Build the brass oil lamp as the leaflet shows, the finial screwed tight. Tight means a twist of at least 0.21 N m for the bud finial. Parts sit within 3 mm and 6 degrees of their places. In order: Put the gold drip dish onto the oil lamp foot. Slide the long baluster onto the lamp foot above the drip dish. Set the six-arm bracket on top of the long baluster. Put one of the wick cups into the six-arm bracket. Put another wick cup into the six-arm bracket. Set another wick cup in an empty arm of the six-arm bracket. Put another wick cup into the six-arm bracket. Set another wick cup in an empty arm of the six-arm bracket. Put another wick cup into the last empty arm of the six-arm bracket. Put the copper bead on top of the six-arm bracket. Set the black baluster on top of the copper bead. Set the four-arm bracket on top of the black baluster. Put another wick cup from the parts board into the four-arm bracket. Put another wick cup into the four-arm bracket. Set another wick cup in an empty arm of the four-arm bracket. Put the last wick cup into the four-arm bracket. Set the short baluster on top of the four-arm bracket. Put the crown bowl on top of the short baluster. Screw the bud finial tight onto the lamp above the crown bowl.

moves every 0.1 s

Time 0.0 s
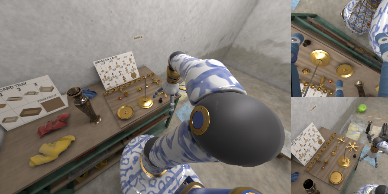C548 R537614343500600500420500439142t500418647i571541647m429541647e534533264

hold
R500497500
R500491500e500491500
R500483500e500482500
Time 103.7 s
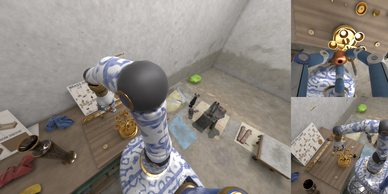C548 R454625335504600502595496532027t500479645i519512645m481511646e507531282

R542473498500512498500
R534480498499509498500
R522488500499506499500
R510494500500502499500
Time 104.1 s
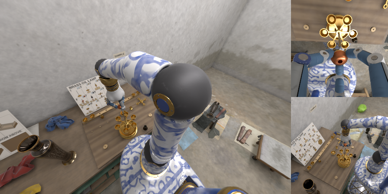C548 R468616334504600501598496518027t500479645i519512645m481511646e521530278

hold
hold
hold
R499508501500500496500
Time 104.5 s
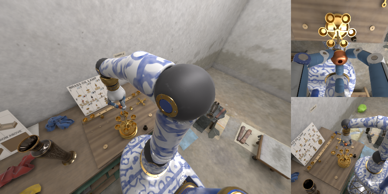C548 R469616334505600501598495518027t500479645i519512645m481511646e521530278

R498516501500500493500
R498518501501500494500
R500515500
R501512499500500500500
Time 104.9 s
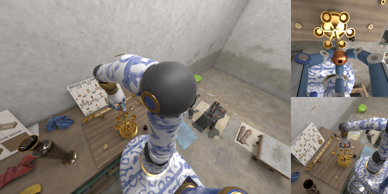C548 R469622334513599502598487518027t500479645i519512645m481511646e515530280

R500511500t500522489i473482481m529482479
R499507500
hold
hold
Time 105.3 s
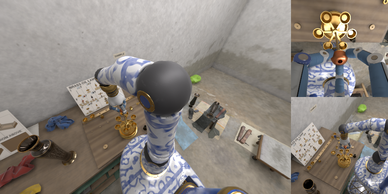C548 R469626334513599501598487518027t500479645i519511645m481511645e513530281

hold
R500507500500500499500t500519491i475485485m525484483
R500516500501501496500t500515493i480488488m521486487
R498522500502501490500t500512495i483489491m518488490
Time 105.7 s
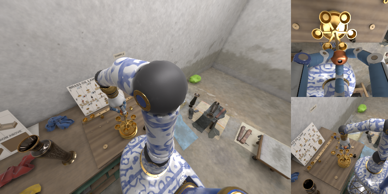C548 R469630334515599502597485517027t500479645i519511645m481511646e510531281

R497525500503501485500t500510496i486491493m515489491
R497526500503502482500t500509497i488492494m513491493
R497528499503502482500t500508497i489493494m512492493
R497533499503501487500t500507497i490494495m511493494
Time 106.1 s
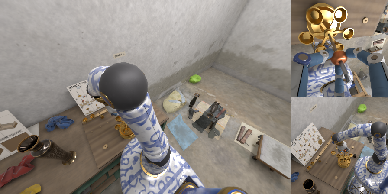C548 R468639334536593505592463514027t500479646i519511645m481510646e492535286

R498538500502501492500t500506498i491494496
R499539500501501496500t500505498i492496497m510493495
R499537500
R500527500i493496497
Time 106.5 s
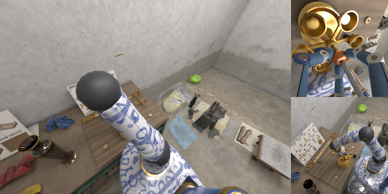C548 R468658334547588506587453512027t500479645i518510645m480510646e477542290

R500517500t500504498i494497497m510494495
R500508499t500504499
hold
Rt500506498i492496497m511493495
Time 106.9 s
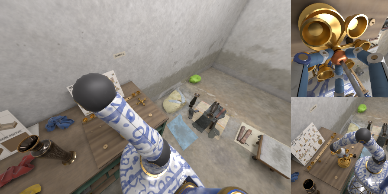C548 R468662334546588506588453512027t500479646i519510645m480511646e474544291

hold
R500500500t500504499i494497498m508495497
Rt500501500i498499499m503498499
Rt500499500i501500500m499500500
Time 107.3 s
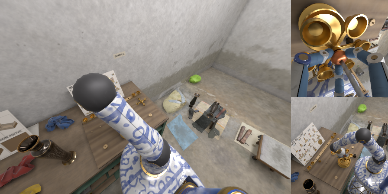C548 R468662334546588506588453512028t500478646i519510645m480511646e474544291

Rt500499500i501501500m499501500
Rt500498500i502501500m499501500
Rt500498500i502502500m498501500
Ri501501500
Rt500497500i502501500
R499497500i502501501m499501500
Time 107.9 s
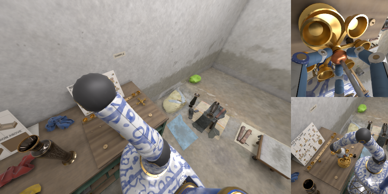C548 R468662334546588506588453512034t500475646i522512645m477512646e474544291

R493486499t500498500i502502501
R486473498500499500500t500497500i503502501m497502500
R478463498500494499500t500496500i504503500m496503500
R472459499500488499500
